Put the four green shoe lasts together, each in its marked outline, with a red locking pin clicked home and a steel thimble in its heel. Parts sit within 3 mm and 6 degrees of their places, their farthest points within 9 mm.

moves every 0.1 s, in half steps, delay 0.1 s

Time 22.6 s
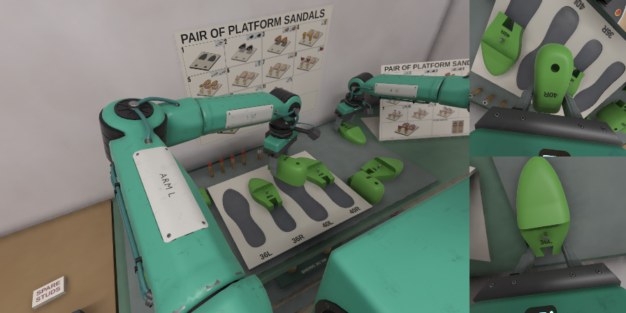C539 R605646478491598517410499457055e661575391 L526625390500600500433500426054e454550335

L619496486500540500500
L616496486500538497500
L604498487500536497500
L579500491500528500500
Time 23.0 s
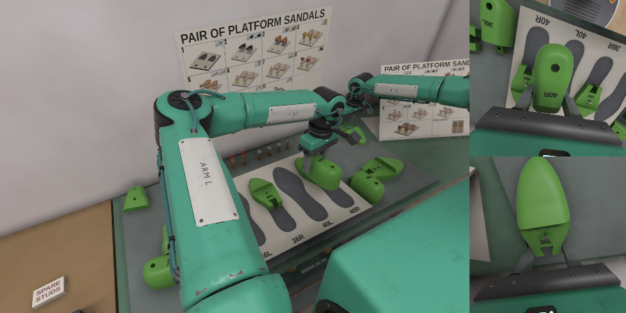C539 R606646478491598517410499457055e660575391 L552625388499600500413499450054e473551343

L551514493500518500500
L524536494
L507544496500502497500
L500536497
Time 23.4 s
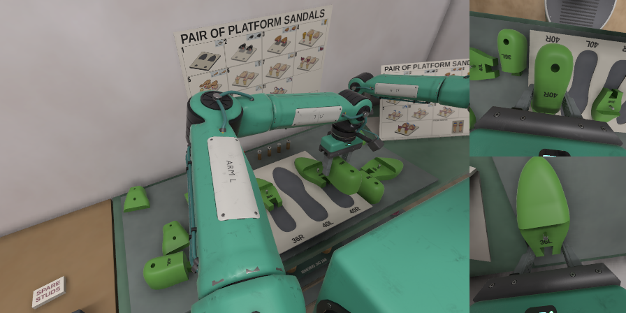C539 R606646478491598517410499457055e660575391 L564629387499600500407499463054e483555346

L499522496
hold
L500498497
hold
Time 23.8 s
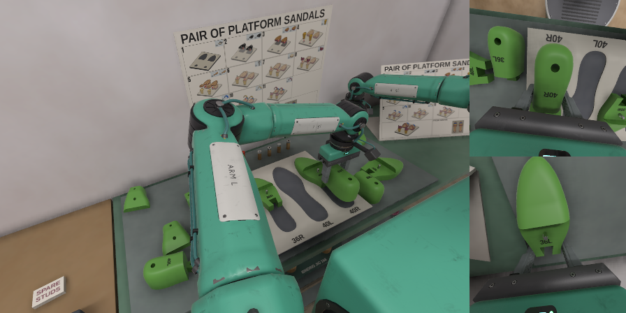C539 R605646478491598517410499457055e660575391 L565635387500600500407500464054e484558347

hold
hold
L499496496
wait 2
L497502497
L494508497
L496508496
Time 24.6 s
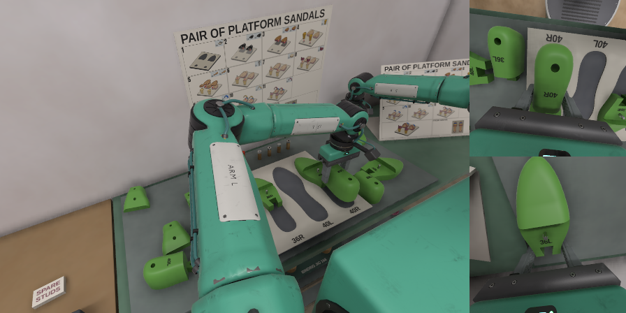C539 R605646478491598517410499457054e660575391 L565636387500600500407500463054e484559347

L499502496
L501500499
hold
L501500499
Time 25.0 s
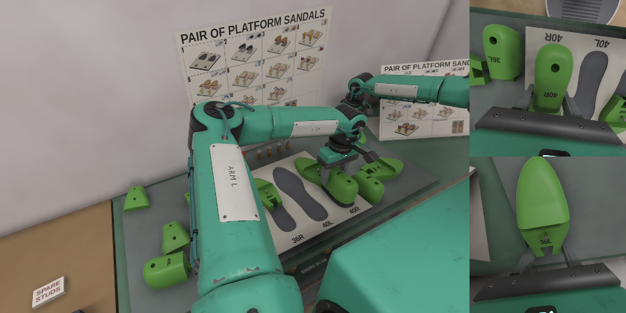C539 R605646478491598517410499457054e660575391 L564637387500600500407500463054e484559347

L504500499
L501504499
L497504497
hold
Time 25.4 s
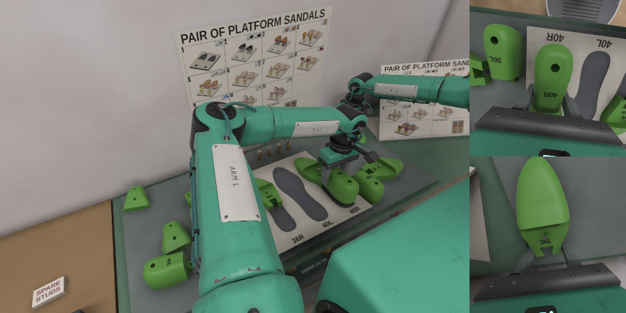C539 R605646478491598517410499457054e660575391 L565638387500600500407500463054e484560347

hold
L499498496499500501500
hold
L499500496
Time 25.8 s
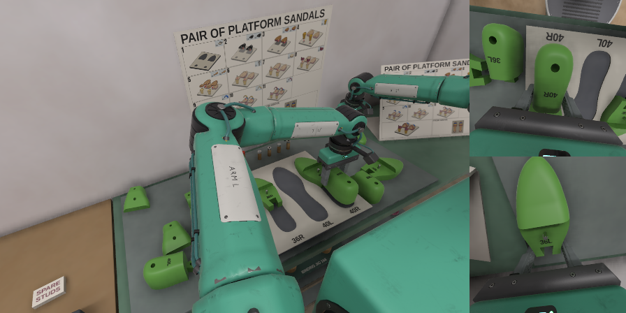C539 R606646478491598517410499457054e660575391 L565638387500600500407500464054e484560347

L497506497
L499512499
L499516499
L499520499
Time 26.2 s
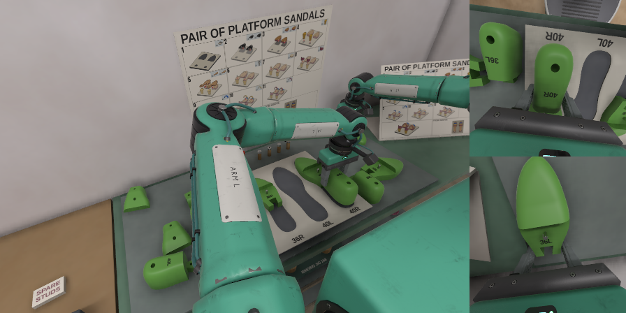C539 R605646478491598517410499457054e660575391 L565639387499600501407499464054e484561347

L500522497e508514503
L500522497e508514503
L500520497e508514503
L500520497
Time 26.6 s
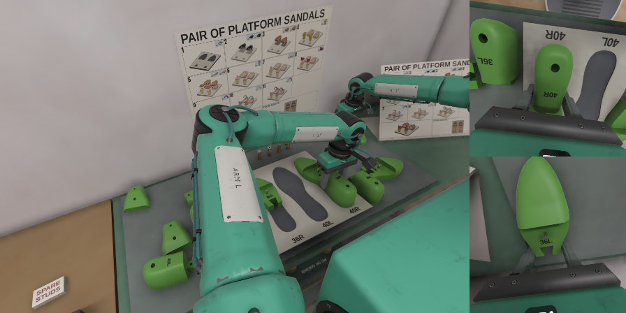C539 R605646478491598517410499457054e660575391 L565643387499600501407499464054e485562347

hold
hold
L500510497
L500502497
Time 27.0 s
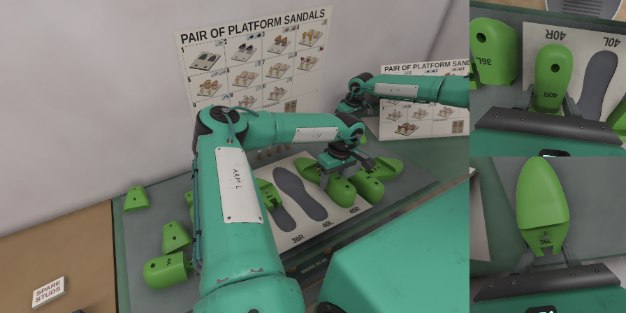C539 R605646478491598517410499457054e660575391 L564643387499600500407500463054e485562347

L500500497
hold
hold
R499482496 L500502497500500500516
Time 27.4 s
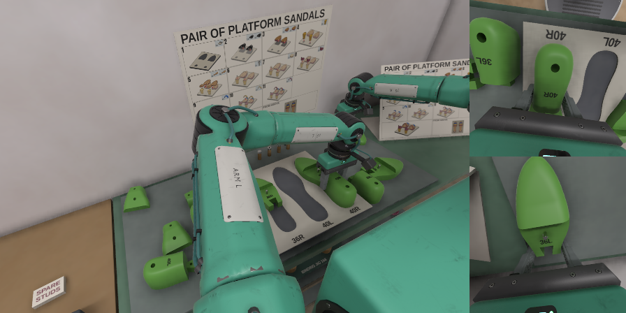C539 R605646478491598517410499457054e660575391 L565643387499600500407499463054e485562347

R499466496
R496442496
R492422491500494500500 L499496499
R475422474500482500500 L497484497
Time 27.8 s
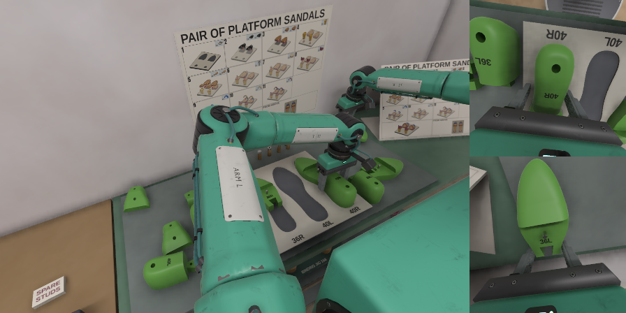C539 R605638478490598518410499457054e662572391 L565644387499600500407499463070e485562348

R456436454500468500500e506476497 L497468497e500496500
R435462435500452500500e503484497 L496444496e493472496
R420482419499440499500e500494500 L489426497e487458493
R415494410499436499500e493502504 L466432496501500501500
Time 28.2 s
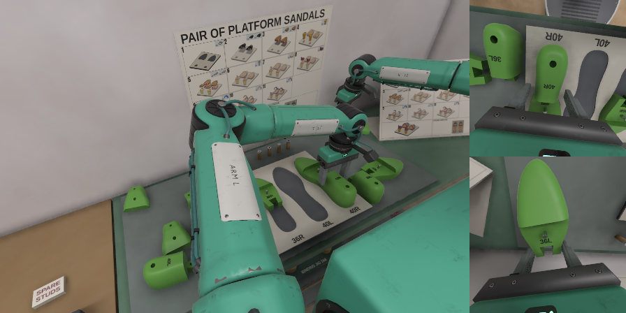C539 R594627467486598515426500432054e664567389 L564635387499600500407500463070e484559347

R410496409500432500500e486502508 L439450497503500500535
R410498409500432500500 L410474498504502502500
R410496409499434499500 L390490497504502502500
R412498407497432500500 L380498496504502502500
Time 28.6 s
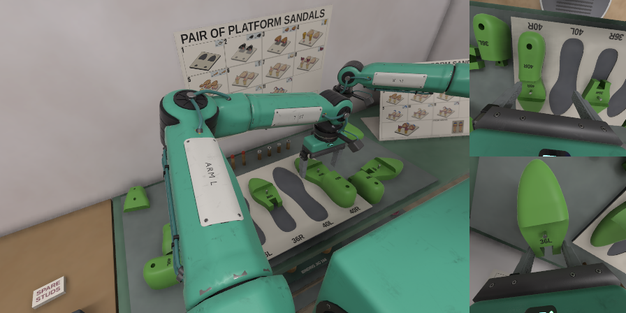C539 R575627447481598507469501405054e663567390 L549626387498600503407500464105e473551343

R413498409497432500500 L377500495506502503500
R416496409500434500500 L377498495506502503500
R415496407500434500500e447498523 L378496497506502503500
R416496409500434500500e436498525 L377498495504502502500
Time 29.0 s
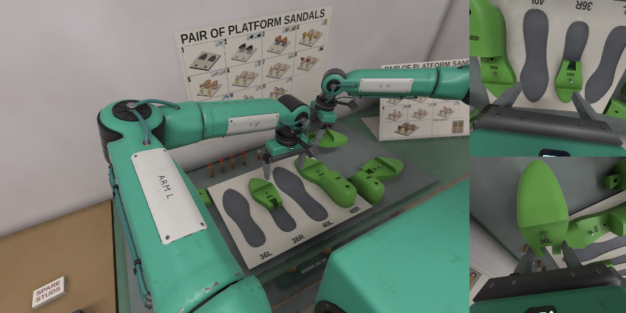C539 R556627427480598496520500402054e655568394 L522626386497600507406500466105e451550333

R416496409500434500500e427500525 L377500495504502502500
R416498409499432499500 L377500495506502503500
R417498410501434499500 L378498497506502503500
R417496410501434499500 L377498495506502503500e439502436
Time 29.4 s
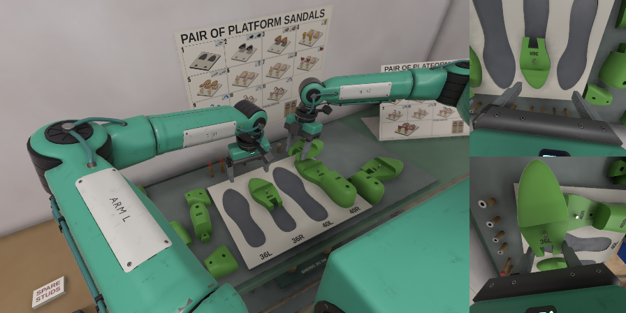C539 R537627408485598487566500425054e640568399 L495626385496599511406500467105e434550319

R419496409501432499500 L378498494506502503500
R419496412500434500500 L378496494506502503500
R419498412500434500500 L377498495504502502500
R417496413500434500500e384502497 L378498497504502502500
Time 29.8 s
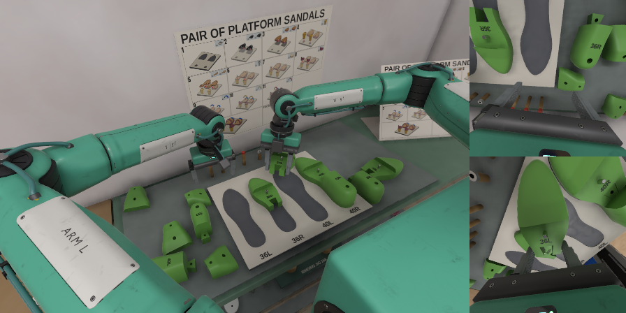C539 R519627388493598481595500467054e619569402 L468626384495599514405500469105e420551304

R419496414500434500500e381498488 L378498497506502503500e482506473
R423498416500434500500 L381498497506502503500e472512447
R427498417501436501500 L380496496507502502500e472522447
R437498433503448500500 L380496496507500502500e476520451
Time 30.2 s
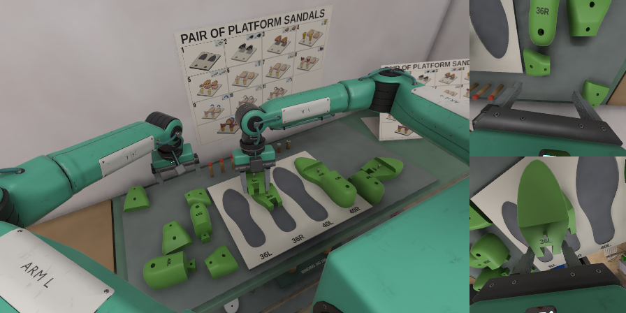C539 R501627369504598480598500519054e594569400 L441626384494598518404500471105e412553291

R453504451503462500500 L383496496506500503500e484512466
R477522473501478501500 L384498497506502503500
R495540489500490503500 L388498499506502503500
R502542496 L407502498504502502500
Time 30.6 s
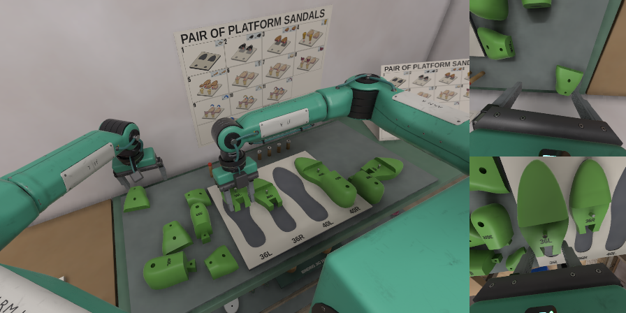C539 R492630360509598482591500543054e578570395 L414626383494597523404500472105e408556281

R501532499 L432506498
R503516500 L462526498
L484546498501500501500
R503496500 L499546499
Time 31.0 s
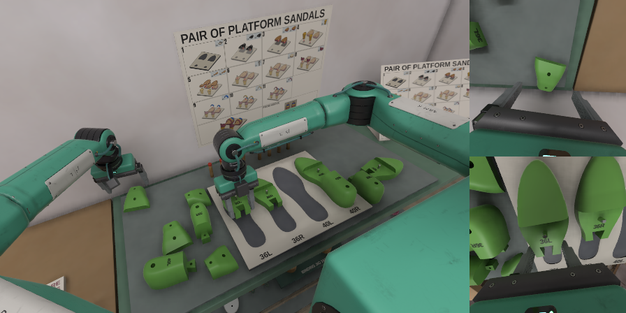C539 R492637360508598482590500543054e577575395 L401631383494597524404500472105e406560278

L503532500
L504514499
hold
hold
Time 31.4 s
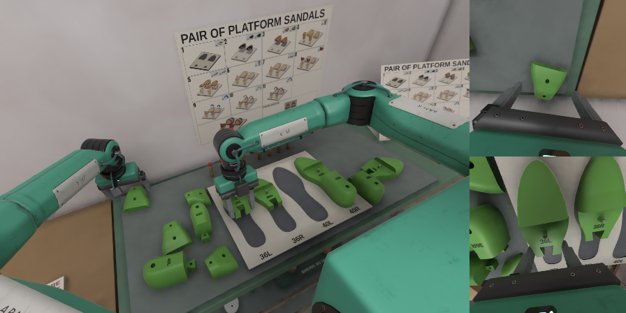C539 R492637360508598482590500543054e577575395 L400637383493597524404500473105e406563279

hold
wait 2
R506498500 L506496500
hold
hold
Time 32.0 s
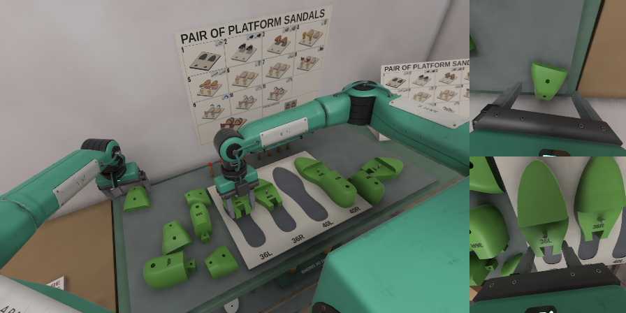C539 R492637360508598482590500543054e577575395 L401637383493597524404500473105e406563279

hold
R503498497510502504500 L506506500501500501500
R504502496517502506500 L507514502
R504518496513502505500 L504522502
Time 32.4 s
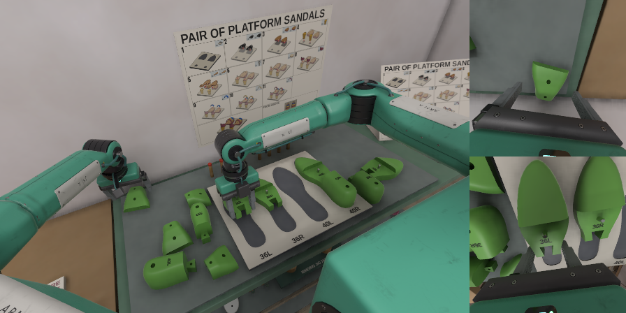C539 R493637360506599486591500542054e578574395 L401639383493597525404500473105e406563279

R502534496 L503530500e504512513
R501530499 L501534499e504510513
R500514500 L501530499
R503504500 L503518500
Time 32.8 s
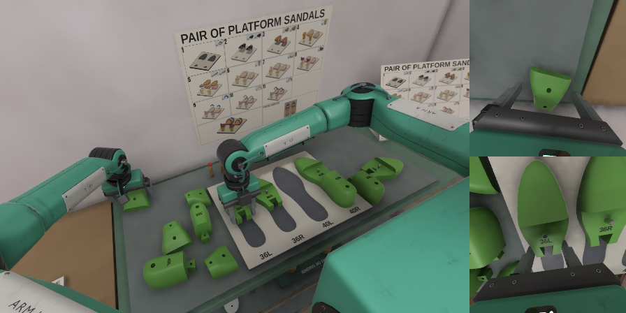C539 R493643359505599490591499542054e577576395 L401645384493597525404500473105e407565281

R506500500501500501500 L503512497
R506498500
R506498500
R504502499
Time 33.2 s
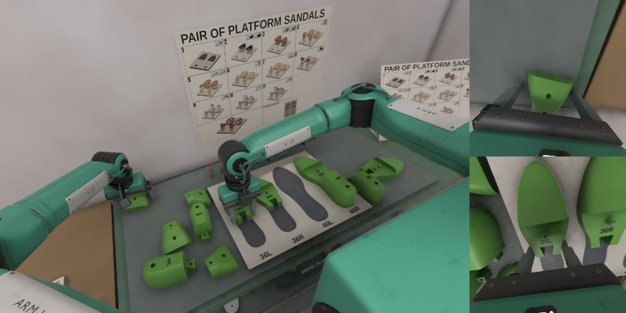C539 R493644360505599490591500542054e578576395 L401648383493597525404500473105e407567281

R501504499
hold
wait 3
R503502500500500500516 L503498500500500500460
L503498500500500500460
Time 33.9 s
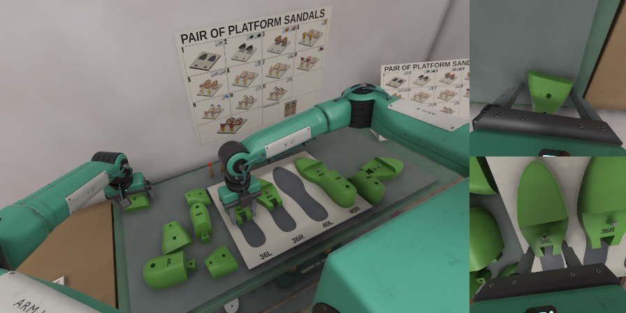C539 R493644359505599490591500542054e578577395 L401648383493597525404500473105e407567281

L501498499500500500460
L503496497500500500460
R503494497 L504494499500500500490
R503484497 L518482502501508501490
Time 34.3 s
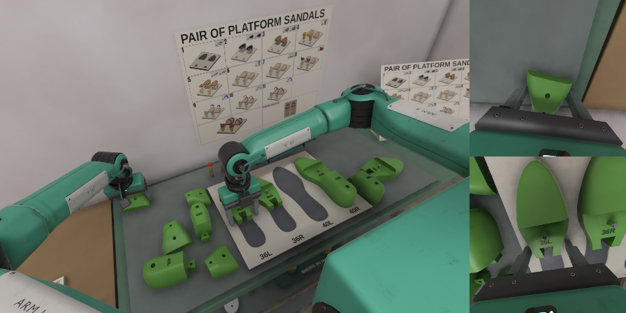C539 R493645360505599490591500542070e578577395 L401648383493597525404500473080e407567281

R503470500 L537466504501518501490
R514446503500504500500 L566440506500532500500
R531424509500512500515 L596420511500546500500
R556414518501522501500 L617414513500558500500
